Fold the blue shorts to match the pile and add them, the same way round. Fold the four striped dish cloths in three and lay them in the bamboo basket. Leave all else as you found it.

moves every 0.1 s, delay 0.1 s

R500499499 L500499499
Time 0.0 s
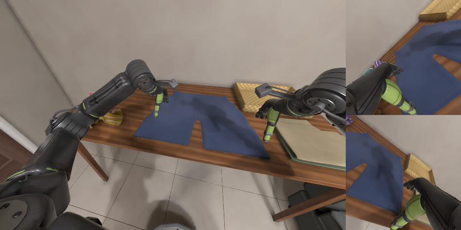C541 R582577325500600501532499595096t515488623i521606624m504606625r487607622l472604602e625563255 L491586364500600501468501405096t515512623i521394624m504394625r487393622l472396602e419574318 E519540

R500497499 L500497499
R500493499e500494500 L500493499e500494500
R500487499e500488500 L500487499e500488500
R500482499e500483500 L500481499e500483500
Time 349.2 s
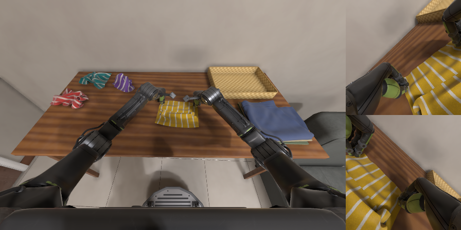C552 R538638377499600510490490599000t515541624i521551626m504550625r487551622l472553609e586604287 L488638382503600509480509402000t513459624i522451625m504450625r487449622l472447610e435602294 E500552

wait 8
Rt500500499i500502499m500503500r500503500l499503501 L500499500t501500499i501494501m500497500r500497500l500497500
R499499500499500500500t500490500i500511501m500510500r500512501l499510501 L500500501499500500500t501510500i502485502m499488501r500488501l499489501
R499500501498500500500t501482500i501520500m500520501r500517501l500518500 L501500501498501501500t501519500i502479502m500482501r500483501l500483500
R499500502498500500500t501482500i500520500m500516500r500518500l501517499 L502500501498501501500t501519500i500480499m500482500r500482500l501483499
R499500502498500500500m500512500l501511499 L502500501498501501500l501490499
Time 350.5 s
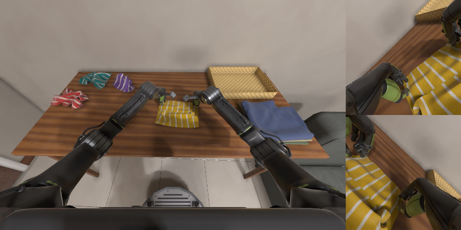C552 R538638378499600508490492599021t515528624i521563627m504565626r487565623l472567610e586603287 L488638383502600507479507402023t514473624i523435627m504435626r487435622l472433610e436601294 E500552

R499500501498500500500i500506499l501506500 L501500501498501500500i498494499l501494499
R499500501498500499500l500503500 L501500501498501500500m500498500l500497500
R499500501498500499500 L501500502498500501500i499500500
R499500501498500500500 L502500502498500501500
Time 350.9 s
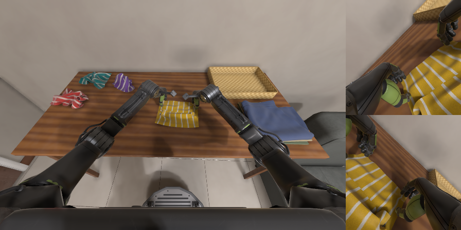C552 R538639378500600504490496599037t515520624i521572626m504573625r487573622l473575609e584602289 L489639384501600504478504403039t515481624i521426626m504427625r487427622l472424609e438600296 E500552

R499500501498500500500 L501500501498501500500t500499501
R499499501498500500500 L501499501498501500500
R499499500 L501499501
R499499500
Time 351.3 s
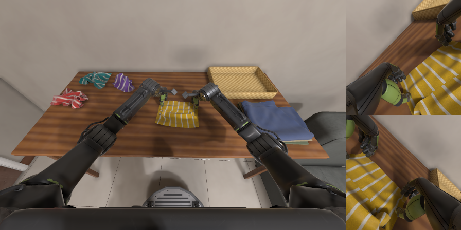C552 R537639379500600501490499600038t515520624i521573626m504573625r487573622l472576609e583601290 L490639385501600501477501403038t515480625i521427626m504427625r487427622l472424609e440598297 E500552

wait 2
R500499499
hold
R500500499 L499500499
R500503499499500500500 L499503499499501501500
R500506499 L499506499
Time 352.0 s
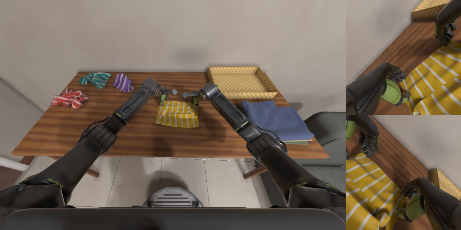C552 R537639379500600501490499600038t515520624i521573626m504573625r487573622l472576609e582601291 L490639385500600501477501403038t515480625i521427626m504427625r487427622l472424609e440598298 E500552

R500504499 L500504499
hold
hold
hold
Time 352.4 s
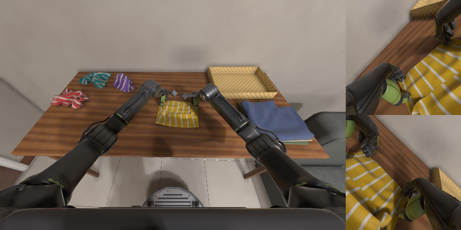C552 R537641379500600500490500600038t515520624i521573626m504573625r487573622l472576609e582602290 L489641385500600499476499403038t515480625i521427626m504427625r487427622l472424609e441598298 E500552

R499500499 L500500499
R499501499 L500501499
R499502499500500499500 L500502499
R500504499 L500503499
R500504499 L500504499501499500500
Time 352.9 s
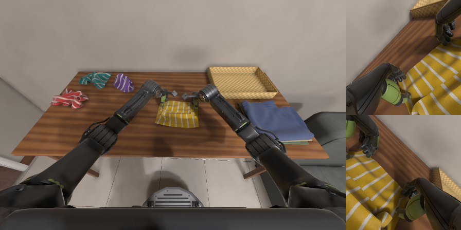C552 R537642379500600500490500600038t515520624i521573626m504573625r487573622l472576609e582602290 L490642385500600499476499403038t515480625i521427626m504427625r487427622l472424609e441598298 E500552

R500504499501500500500 L500504499
R500499499500500500500i500501500 L500497499500500500500
Rm500501500
L499497500
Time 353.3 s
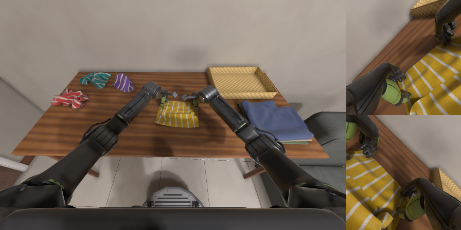C552 R537643380500600501490499599037t515520624i521572625m504573625r487573622l472576609e582602291 L490643385500600500477500403038t515480625i521427626m504427625r487427622l472424609e442599298 E500552

hold
hold
hold
L499500499
R500501499i500501500 L499501499
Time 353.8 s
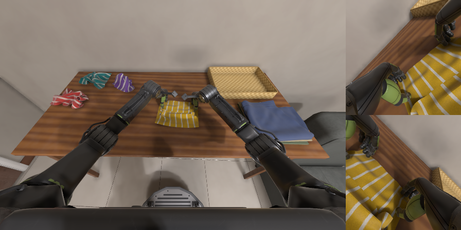C552 R537643379500600501490499600038t515520624i521573625m504573625r487573622l472576609e582602290 L490643385500600500477500403038t515480625i521427626m504427625r487427622l472424609e441598297 E500552

R500502499 L500502499
R500503498 L500502500
L500503500
L500503499
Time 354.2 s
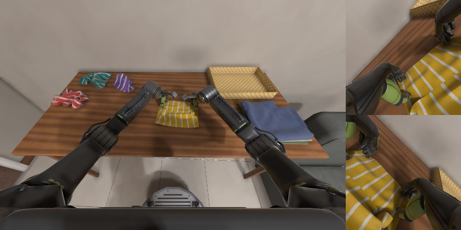C552 R537643380500600501490499599038t515520624i521573625m504573625r487573622l472576609e582602290 L490643385500600500477500403038t515480625i521427626m504427625r487427622l472424609e442599298 E500552

R500504499
Rt500500501 L499504499t501500499
Rm500500501 Li500499500
Lt501499499
Ri499501500
hold
